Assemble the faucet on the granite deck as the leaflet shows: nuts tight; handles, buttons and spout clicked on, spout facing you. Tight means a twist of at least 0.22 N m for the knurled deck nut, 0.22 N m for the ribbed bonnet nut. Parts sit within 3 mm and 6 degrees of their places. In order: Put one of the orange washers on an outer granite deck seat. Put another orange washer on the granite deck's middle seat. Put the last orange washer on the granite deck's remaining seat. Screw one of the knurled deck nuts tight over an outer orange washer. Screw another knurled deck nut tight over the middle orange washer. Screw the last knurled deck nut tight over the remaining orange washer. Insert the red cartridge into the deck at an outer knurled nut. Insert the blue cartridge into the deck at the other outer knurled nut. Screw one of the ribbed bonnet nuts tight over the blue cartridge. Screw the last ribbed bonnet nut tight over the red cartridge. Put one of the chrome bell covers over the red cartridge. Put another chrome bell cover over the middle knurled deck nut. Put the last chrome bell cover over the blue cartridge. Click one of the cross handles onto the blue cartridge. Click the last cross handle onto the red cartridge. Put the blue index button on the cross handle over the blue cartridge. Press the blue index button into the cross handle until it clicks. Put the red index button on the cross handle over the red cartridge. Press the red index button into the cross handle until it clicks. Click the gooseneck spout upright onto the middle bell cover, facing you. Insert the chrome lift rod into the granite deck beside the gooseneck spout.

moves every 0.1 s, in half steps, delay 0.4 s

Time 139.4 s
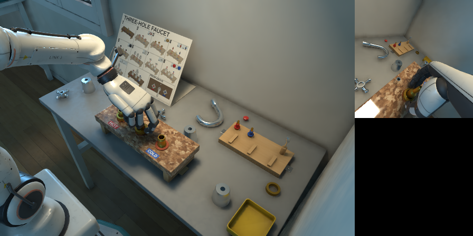C544 R467657409500600500589500455049t521531677i534601678m509602678r486558590l470555581e401551332

R553464477500510500500
R573486469500510500500
R587504463498510499500
R596518458498512499500
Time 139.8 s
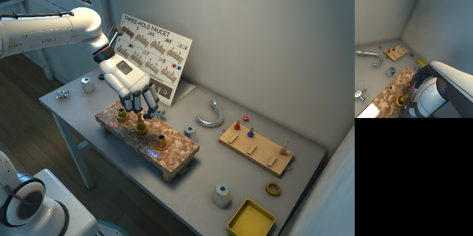C544 R469639408500600500586500449053t521529677i534604678m509604678r486557593l469555584e399551327

R594528459498512499500
R593532461499512497500
R594534459500512496500
R591534460500512496500
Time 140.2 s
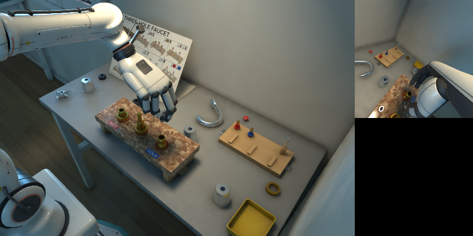C544 R485637401499600500582501442053t521529677i534604678m509604678r486557594l470556585e401551330

R591536460499514497500
R591536460499514497500
R591536460500512496500
R591536460500512496500
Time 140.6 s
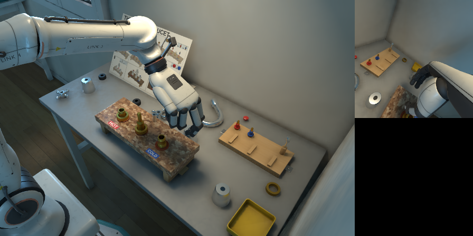C544 R506644393498600500576501435053t521529677i534604678m509604678r486557594l470556585e408552337

R591536460500512496500
R591536460499512497500
R593536461499512497500
R593538461500512496500
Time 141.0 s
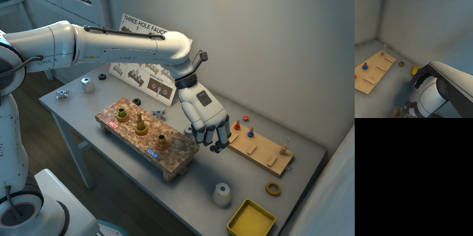C544 R526652385498600500570502428053t521529677i534604678m509604678r486557594l470556585e420555344

R591538460500512496500
R589536459500512496500
R591536460499514497500
R587538463499512497500
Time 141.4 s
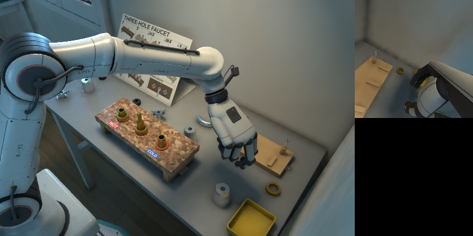C544 R546660376498600500563502422053t521529677i534604678m509604678r486557594l470556585e435561349

R581538466500510496500
R565534472500510496500
R545532480500508496500
R526530488
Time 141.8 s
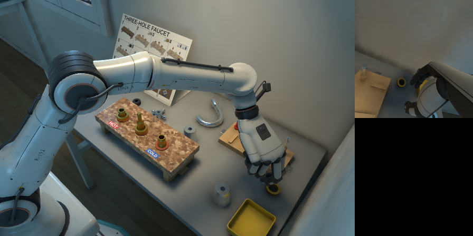C544 R566668368498600500555501416053t521529677i534604678m509604678r486557594l470556585e452572352

R509526495499502497500
R499516502
R499508502
R497502501
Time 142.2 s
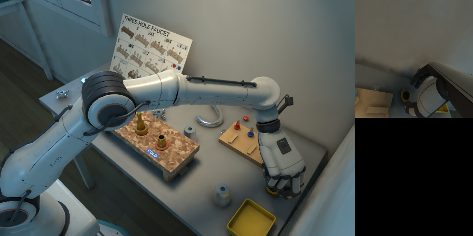C544 R579676362499600501549501413053t521529677i534604678m509604678r486557594l470556585e464584353

hold
hold
hold
hold
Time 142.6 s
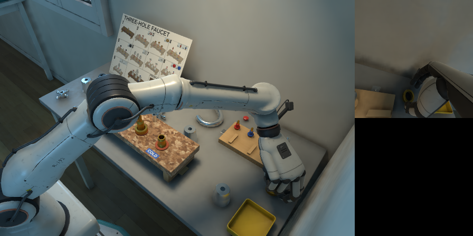C544 R580680362499600500548500413053t521529677i534604678m509604678r486557594l470556585e466587353

hold
R497496501
hold
hold
R496498498
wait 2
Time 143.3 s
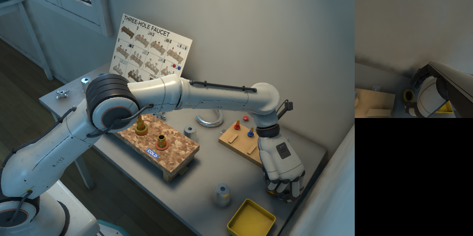C544 R579680362500600500549500413053t521529677i534604678m509604678r486557594l470556585e466587353

R496502500
R493506501
R493508501
R496508500
R498510499
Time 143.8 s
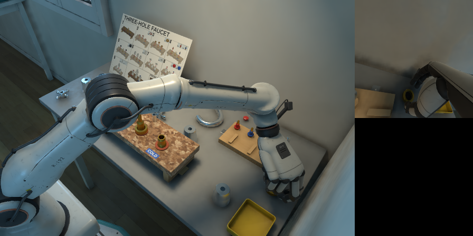C544 R579680362500600500549500413053t521529677i534604678m509604678r486557594l470556585e466586353

R500510500
R498508499
R498506499
R498504499
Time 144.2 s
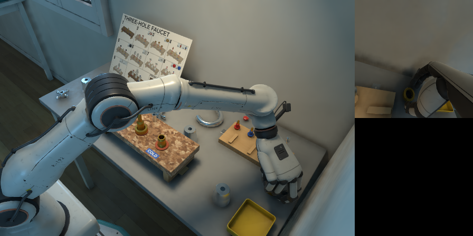C544 R578682362500600500548500413053t521529677i534604678m509604678r486557594l470556585e466586353

R498504499
R498504499
R498506499
R498498499
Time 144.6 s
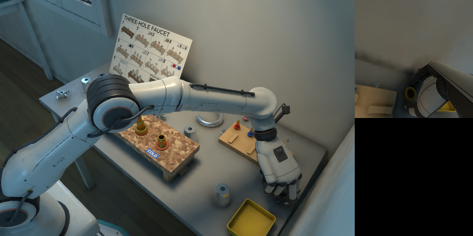C544 R578684362500600500549500413053t521529677i534604678m509604678r486557594l470556585e466587353

hold
hold
hold
hold
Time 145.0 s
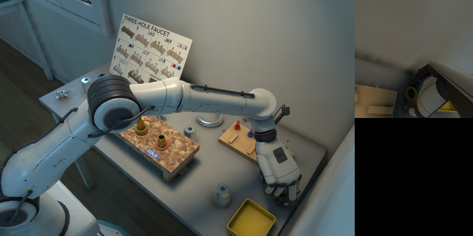C544 R579685362500600500549500413053t521529677i534604678m509604678r486557594l470556585e466588353

hold
Rt500501500m500499500
R497498501t500505500i500496500m500495500
hold
Rt500504500i500496500m500495500
Rt500504500i500496500m500495500
Rt500504500i500496500m500495500
Rt500504500i500496500m500495500
Rt500499500i500496500m500500499
